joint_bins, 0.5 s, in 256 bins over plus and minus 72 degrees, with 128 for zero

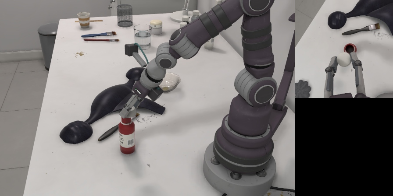R joints -50 5 -10 131 19 19 -150, 247 111 159, 51 1 -86, 1 -100 -1, 29. Camera -153 594 594, 49 -68 -54, -81 -59 0

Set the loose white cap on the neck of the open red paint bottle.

128 128 128 130 129 126 129 0
